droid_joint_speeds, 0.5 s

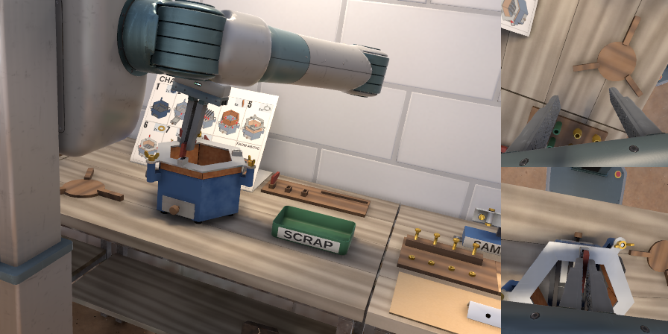R joints 81 34 -86 134 -91 85 -80, 391 -82 197, -11 14 -98, 2 99 14, 7. L joints 105 59 -116 131 -93 75 11, 453 294 187, 0 0 -100, -87 -50 0, 82. Torso joints 752. Base. Camera -647 -620 589, 88 31 -35, 37 -92 11

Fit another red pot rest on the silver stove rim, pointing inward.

[0.00, 0.00, -0.01, -0.01, 0.00, 0.01, -0.01, 1.00, 0.00, 0.00, 0.00, 0.00, 0.00, 0.00, 0.00, 0.36, 0.000, 0.000, 0.000, 0.000]
